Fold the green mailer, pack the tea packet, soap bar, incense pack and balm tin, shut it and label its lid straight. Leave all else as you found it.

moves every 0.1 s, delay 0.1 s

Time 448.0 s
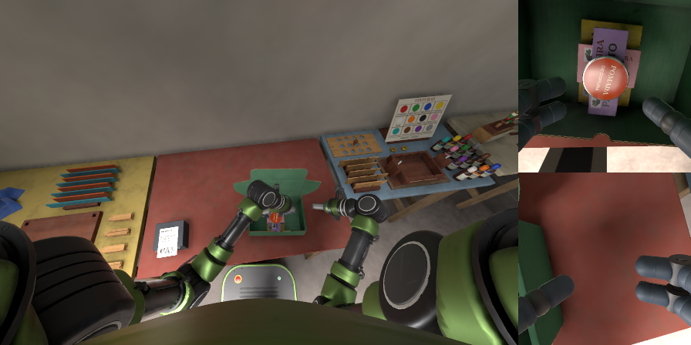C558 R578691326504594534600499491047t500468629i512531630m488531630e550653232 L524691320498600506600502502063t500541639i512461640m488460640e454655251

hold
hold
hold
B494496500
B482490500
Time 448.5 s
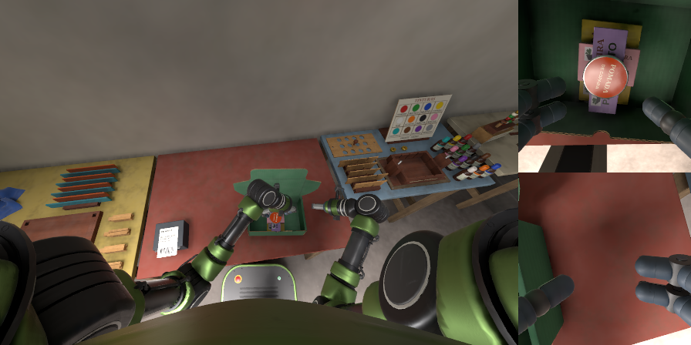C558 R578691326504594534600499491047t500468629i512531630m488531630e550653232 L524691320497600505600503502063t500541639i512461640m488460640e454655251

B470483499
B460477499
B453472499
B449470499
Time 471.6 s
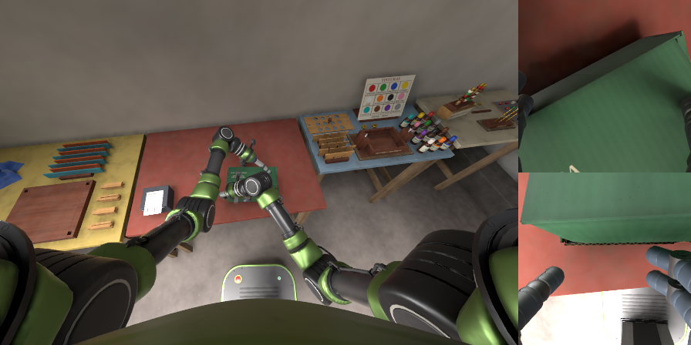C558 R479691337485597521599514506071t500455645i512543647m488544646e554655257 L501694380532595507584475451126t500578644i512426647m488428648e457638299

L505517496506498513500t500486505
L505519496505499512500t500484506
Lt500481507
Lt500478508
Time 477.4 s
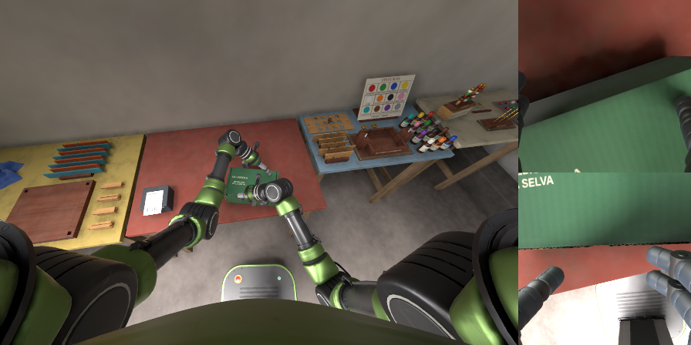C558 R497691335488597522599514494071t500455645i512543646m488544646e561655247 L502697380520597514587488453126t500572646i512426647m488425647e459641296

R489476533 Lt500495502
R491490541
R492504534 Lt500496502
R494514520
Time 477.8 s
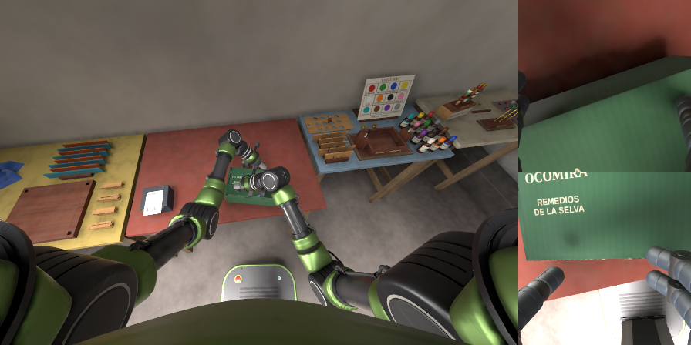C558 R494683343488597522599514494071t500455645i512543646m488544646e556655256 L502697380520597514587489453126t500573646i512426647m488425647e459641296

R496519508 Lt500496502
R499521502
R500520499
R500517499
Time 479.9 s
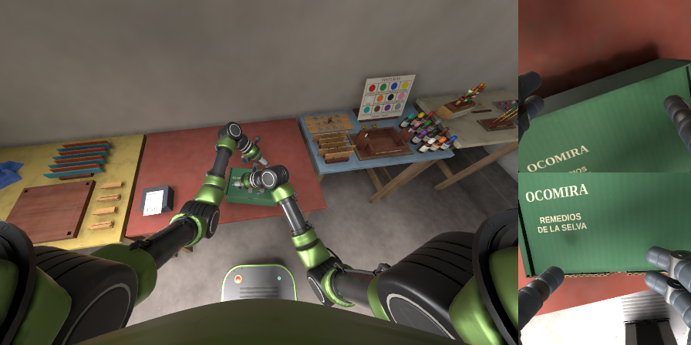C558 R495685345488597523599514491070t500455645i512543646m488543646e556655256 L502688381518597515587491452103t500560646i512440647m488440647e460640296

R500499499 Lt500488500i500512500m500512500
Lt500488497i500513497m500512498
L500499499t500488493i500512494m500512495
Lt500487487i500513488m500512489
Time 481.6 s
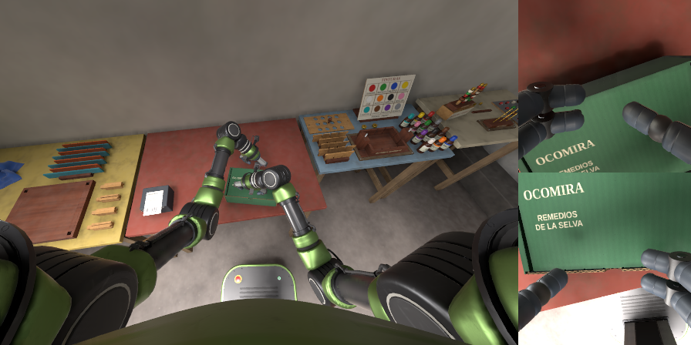C559 R497684344489597522599514491056t500463637i512535638m488535638e557655254 L498687380515597518587495451028t500523628i512477630m488477630e459642293

R557505496503500496500t500511498i500490498m500490498 L437494470515508514500
R562508498504501495500t500511499i500488499m500487499 L437495470515508515500
R564509499504501495500t500512500i500488500m500488500 L437495471515508515500
R564509499504501494500t500502500i500499500m500499500 L437496471515508515500
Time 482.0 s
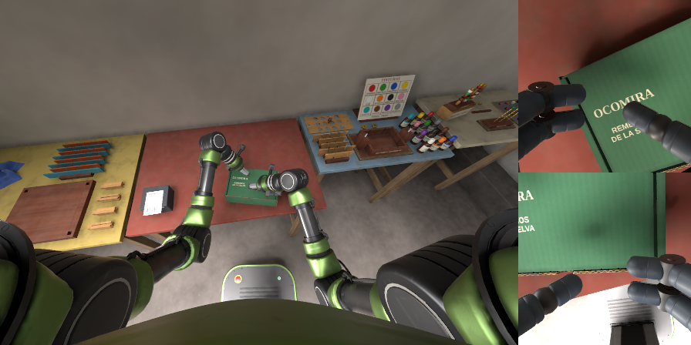C558 R514685343492596525599511491031t500476630i512523631m488523631e561656247 L477686371503594534581518444029t500523629i512478631m488477631e453650278

R564509498504500494500t500505498i500497499m500498499 L436496471515508515500
R564509498504500494500t500505500i500495500m500496500 L436496471515508515500
R565509498504501494500t500505498i500496499m500496499 L436495471515508515500
R565509499504501494500t500502501i500498501m500498501 L436495471515508515500
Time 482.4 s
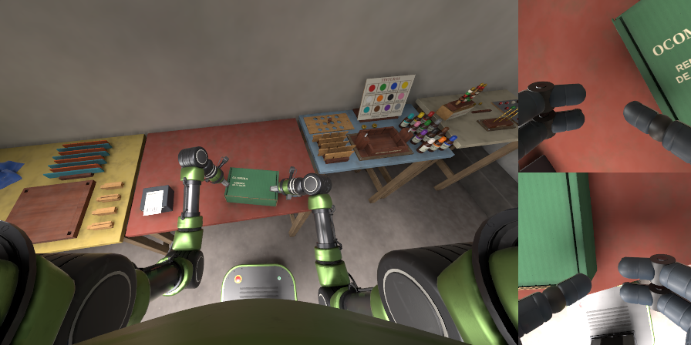C558 R536688343498595530599505491018t500482629i512518630m488518630e561655240 L455684362492586550570541442029t500523629i512477631m488477631e450654261

R553508499504501495500t500502500i500499500m500499500 L436495472515508515500
R532505499t500505498i500496499m500496499 L435495472515508515500
Rt500501500i500499500m500499500 L435494473516508515500
Rt500504498i500496498m500496498 L435494472516508515500
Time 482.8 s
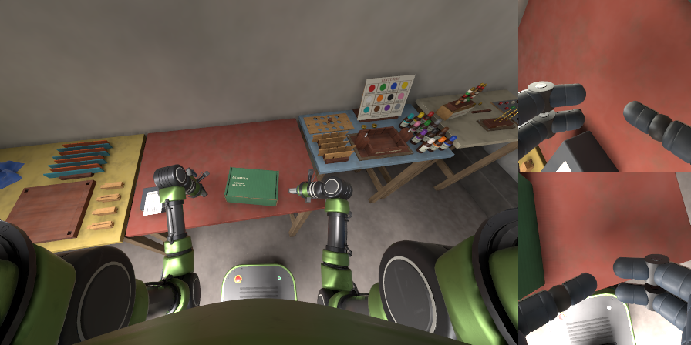C558 R555691343503594534600501490010t500487628i512514630m488514630e559655238 L430682352484572568554564445029t500523629i512477631m488477631e451655242

Rt500498502i500500501m500500501 L436496471516508515500
L437500469515508515500
L443508464515508515500
L451519457515507515500
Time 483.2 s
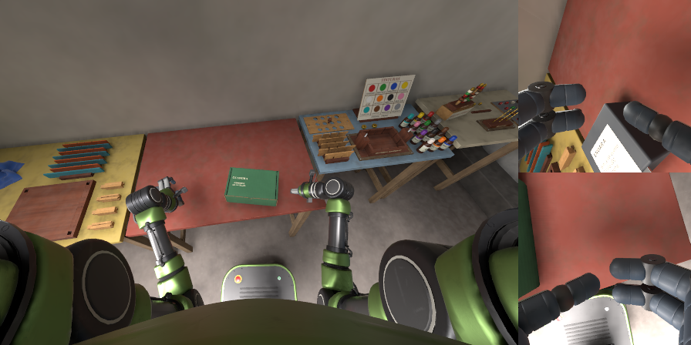C558 R555691343503594534600500490009t500487629i512513630m488513630e559655238 L411680344481557580539579453029t500523629i512477631m488477631e457655235

L460529451516507515500
L467535448516507515500
L471539446516507515500
L473541446516507515500
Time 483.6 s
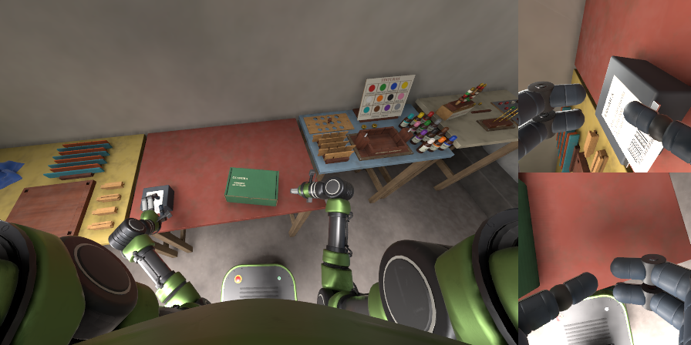C558 R555691343503594534600500490010t500486630i512513631m488514631e559655238 L396688329482539590520592465029t500523629i512477631m488477631e470652230

L478534455513505513500
L487521472
L494509488503501504500
hold
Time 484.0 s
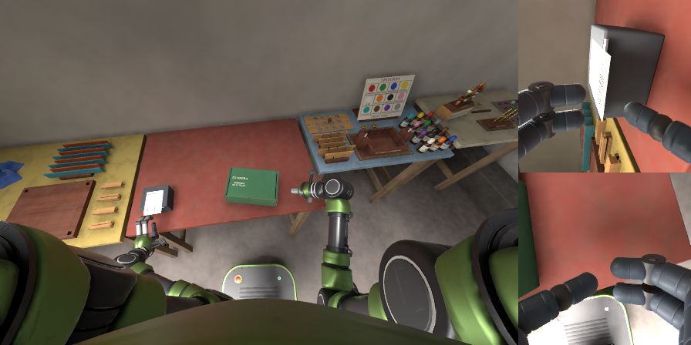C558 R555691343503594534600500490010t500486630i512513631m488514631e559655238 L389699314484521596504598479029t500523629i512477631m488477631e477651237

hold
hold
L498501516
L495501531t500497499i500503499m500503499
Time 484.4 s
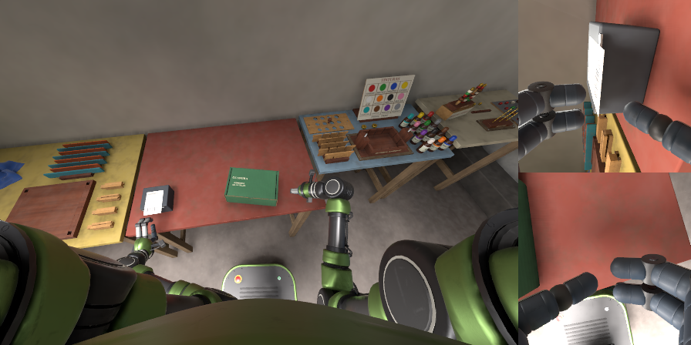C558 R555691343503594534600500490010t500486630i512513631m488514631e559655238 L388700313484521597503598480029t500523629i512477631m488477631e476651238

L494501537t500497500i500503500m500504500
L495500532500499500500t500495500i500505500m500505500
L497500520t500496500i500505500m500505500
L499500510t500495500i500505500m500505500
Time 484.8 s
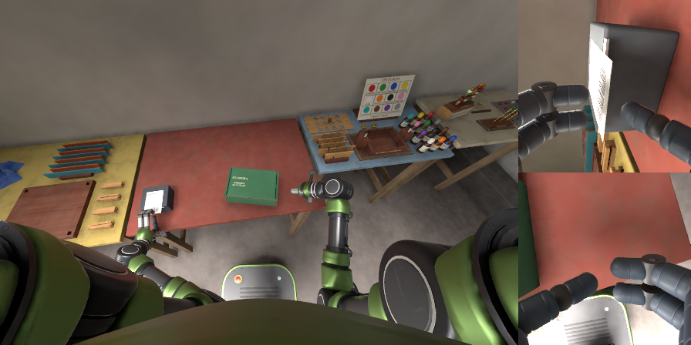C558 R555691343503594534600500490010t500486630i512513631m488514631e559655238 L387701324484521597503598480023t500521629i512480630m488480631e470653236

Lt500495500i500505500m500505500
Lt500496500i500505500m500505500
Lt500495500i500505500m500505500
L500499499t500495500i500505500m500505500
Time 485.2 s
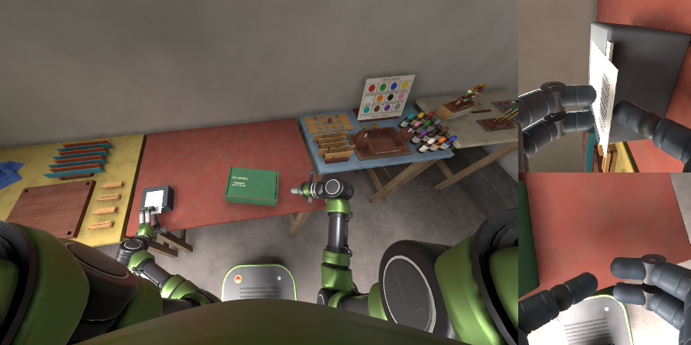C558 R555691343503594534600500490010t500486630i512513631m488514631e559655238 L386701327483521596503598480012t500515629i512486631m488486631e469653236

Li500505500m500505500
Lt500495500i500505500m500505500
Lt500495500i500505500m500505500
Li500505500m500504500
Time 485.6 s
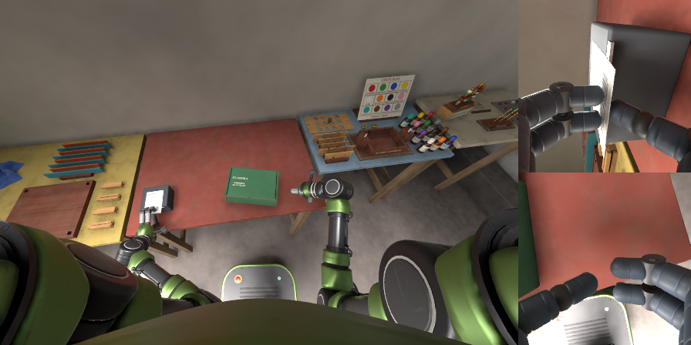C558 R555691343503594534600500490010t500486630i512513631m488514631e559655238 L386701326483521596503598480001t500510629i512491631m488492631e469653236

Lt500498498i500502498m500503498
Lt500493494i500505496m500506496
L500498499t500489490i500509493m500509493
L501496497
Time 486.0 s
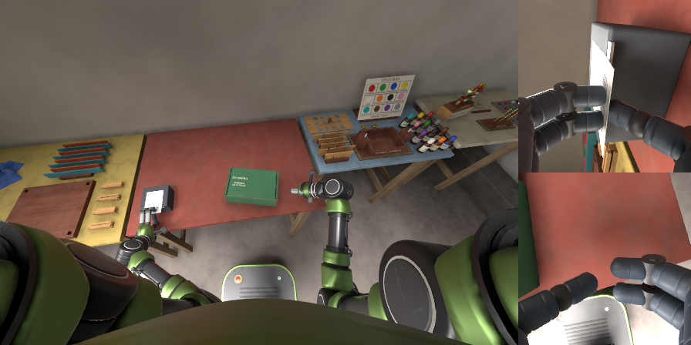C558 R555691343503594534600500490010t500486630i512513631m488514631e559655238 L386701327483521596503598480000t500508629i512493630m488494631e469653236

L501492493t500489492m500510494
L502488489i500509495
R501499498 L503482485t500490494
L503477484
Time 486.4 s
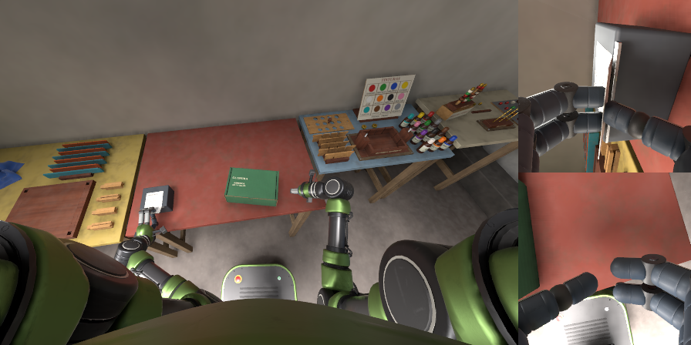C558 R555691343503594534600500490010t500486630i512513631m488514631e559655238 L387698325483521596503598479000t500506627i512494629m488494630e470653235

L503471482
L504462477
L505455471
L506451465
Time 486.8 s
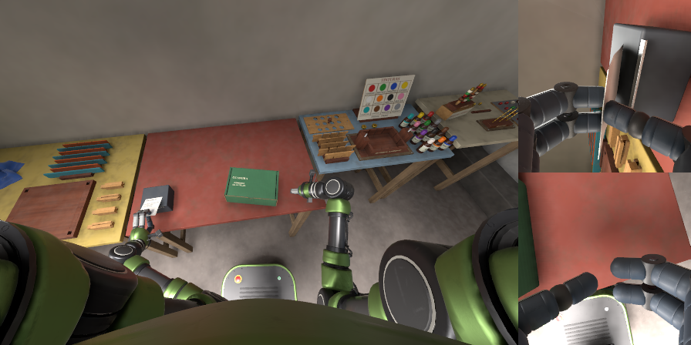C558 R556691343503594534600500490010t500486630i512513631m488514631e559655238 L387689319483521596504598479000t500506627i512494630m488495630e475652236

L506458468
L504474479
hold
hold
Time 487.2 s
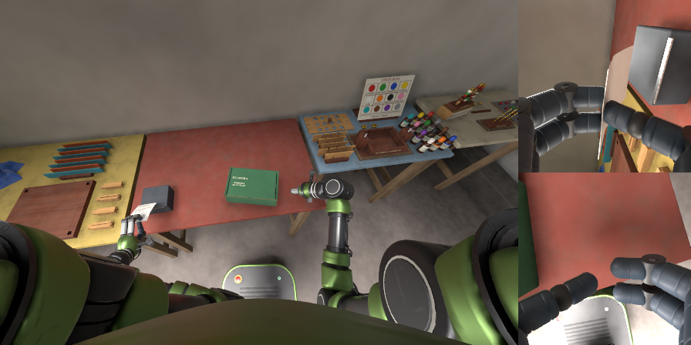C558 R555691343503594534600500490010t500486630i512513631m488514631e559655239 L389675309483521596504598479000t500506627i512494630m488494630e482650239

hold
hold
hold
L512495518496505500500
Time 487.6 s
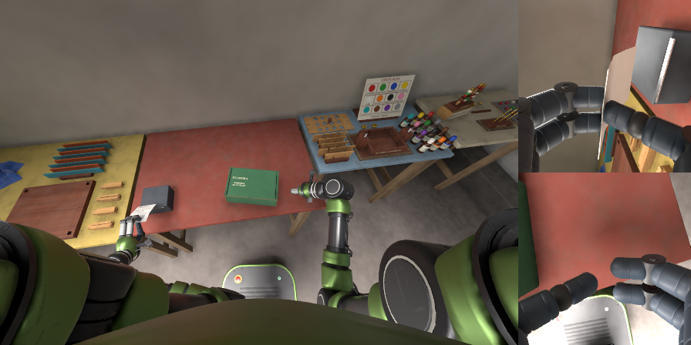C558 R556691343503594534600500490010t500486630i512513631m488514631e559655238 L389674308483521596504598480000t500506627i512494630m488494630e482650239

L525491536492511499500
L535488550489514499500
L539489552488515499500
L545491548488515499500
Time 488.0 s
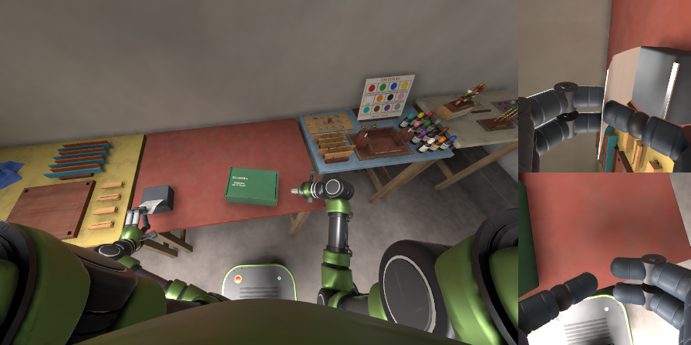C558 R555691343503594534600500490010t500486630i512513631m488514631e559655238 L396672318493528596502596472000t500506627i512494630m488494630e477651234

L552494541488515499500
L558497533490512499500
L562499527493509499500t500491495i500510494
L565501523
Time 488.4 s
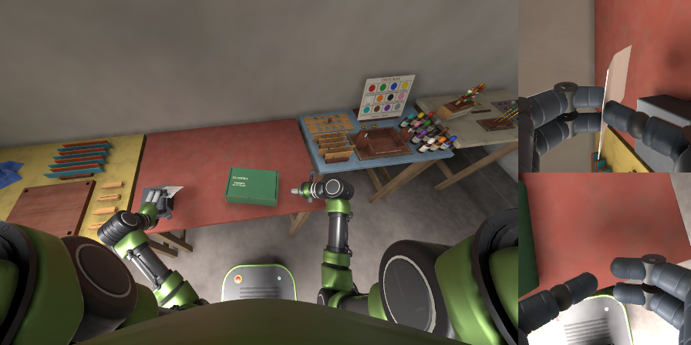C558 R556691343503594534600500490010t500486630i512513631m488514631e559655238 L413671333508541591497591459000t500506627i512494630m488494630e466653229

L566502521
L566501520
L565501520
L565502520
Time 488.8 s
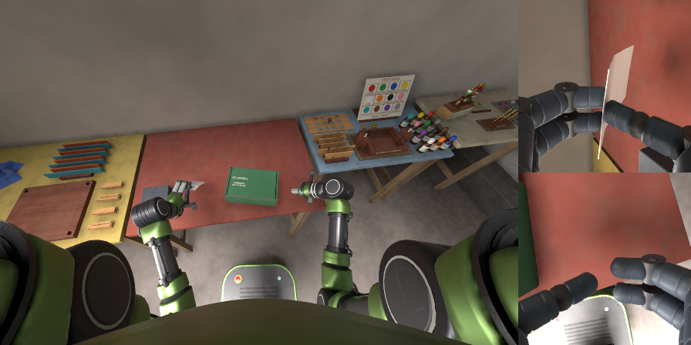C558 R555691343503594534600500490010t500486630i512513631m488514631e559655238 L438671343512544589496590456000t500506627i512494630m488494630e457652221

L566503521
L566502520
L567502519
L567503517500501500500
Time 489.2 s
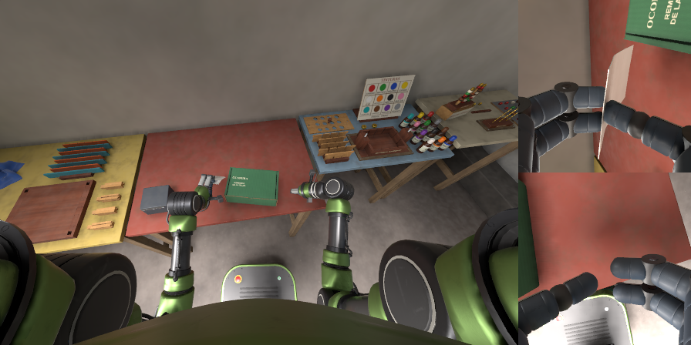C558 R556691343503594534600500490010t500486630i512513631m488514631e559655238 L461672350512544589496590456000t500506627i512494630m488494630e448653226

L567504516
L567504514
L568504513
L568504512
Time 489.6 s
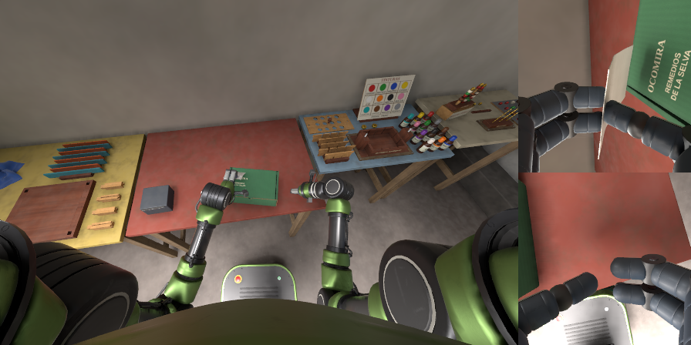C558 R555691343503594534600500490010t500486630i512513631m488514631e559655238 L481674355512544589496590456000t500506627i512494630m488494630e446655235

L564504511
L545502507
R497499501499500501500 L523501502
R484499512496500507500
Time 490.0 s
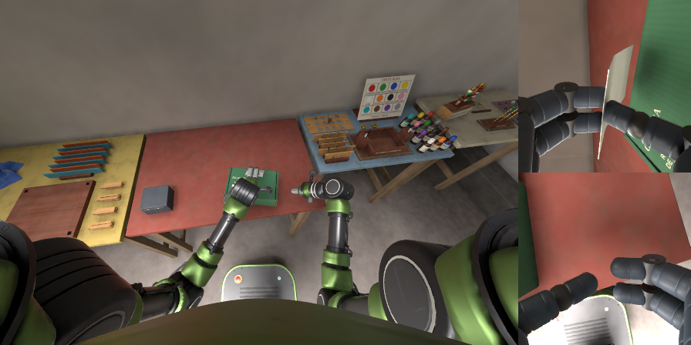C558 R555691343503594534600500490010t500486630i512513631m488514631e559655238 L502675360512544589496590456000t500506627i512494630m488494630e451655247

R469498524493500513500
R458498533491500518500
R454498537489500520500
R453498537489500521500 L500499500
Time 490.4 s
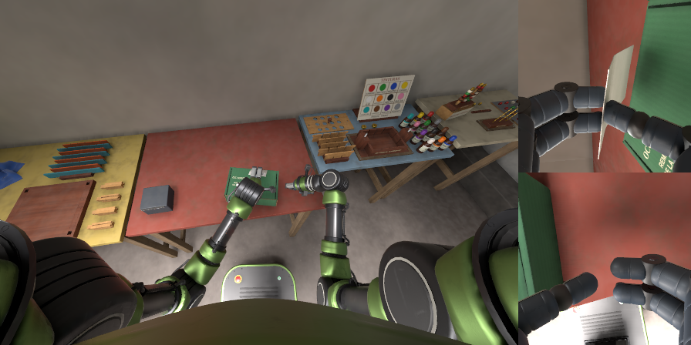C558 R547691350492596528599511490010t500486630i512513631m488514631e560656248 L504675360512544589496590456000t500506627i512494630m488494630e451655248

R453497537489500521500
R453498536489500521500
R456498534490501520500
R469498524493501514500
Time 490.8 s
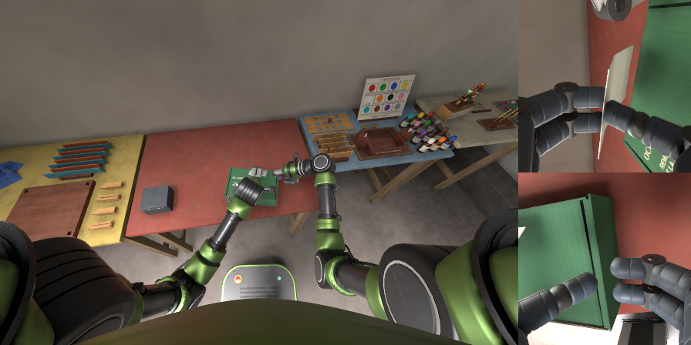C558 R530691362469594515593533486010t500486630i512513631m488514631e561654266 L504675360512544589496590456000t500506627i512494630m488494630e451655248

R484498512
R494499503499500503500
hold
R500499499
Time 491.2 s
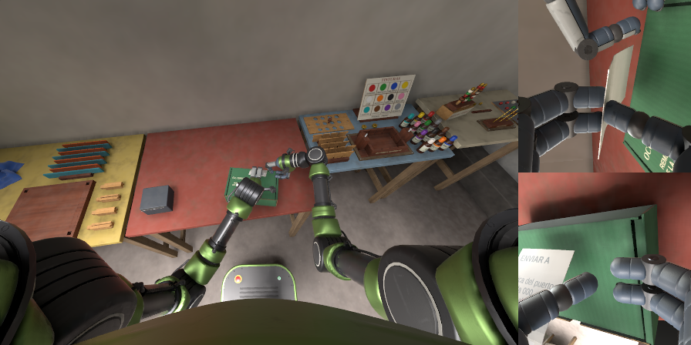C558 R522691368458590509589543483010t500486630i512513631m488514631e561652274 L504675359512544589496590456000t500506627i512494630m488494630e451655247

hold
hold
hold
L499500500t500492496m500510494
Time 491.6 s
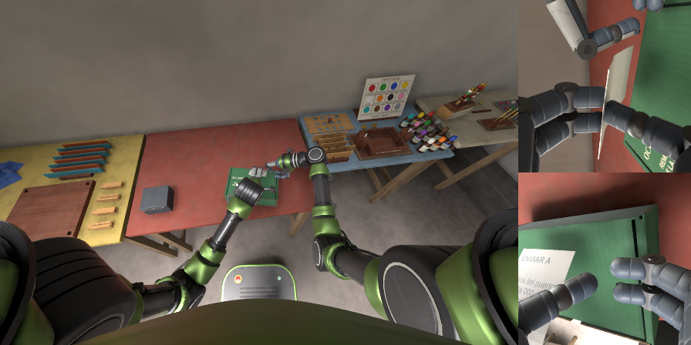C558 R522691368457590509588544483010t500486630i512513631m488514631e561652274 L504675359512544589496590456000t500506627i512494630m488494630e451655248

hold
R500500499
hold
hold
hold
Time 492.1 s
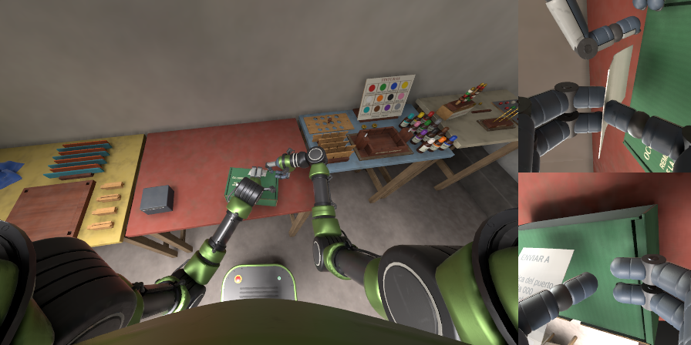C558 R522691368457590509588544483010t500486630i512513631m488514631e561652274 L504675360512544589496590456000t500506628i512494630m488495630e451655248

L500511501498500500500
R497499499 L501522502496499501500
R484498500 L500529496490499501500
R469497501 L499531489485500502500
R455498502 L498528483482500502500
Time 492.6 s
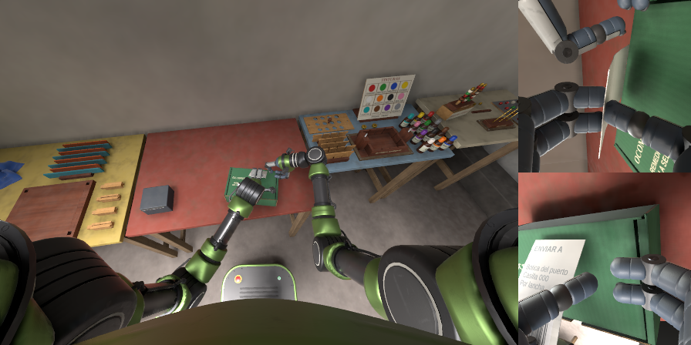C558 R519691368457590509588544483010t500486630i512513631m488514631e559652274 L504683360511550586495587450000t500506628i512494630m488495630e452655249

R447501502 L498525482482500502500
R445505502 L498521484484500501500
R449508501 L498517487487500501500
R465513500 L499511491491500501500
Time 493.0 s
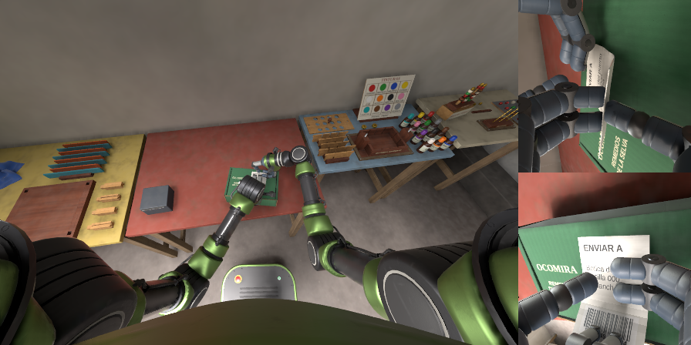C558 R502692369457590509589543483010t500486630i512513631m488514631e555651277 L503692354510566574494575434000t500506628i512494630m488495630e454655252

R482517499
R494518498
R499515499 L500500499499500500500t500493497i500508495m500507495
R500509499 L500500500497500500500t500498499i500503499m500503499
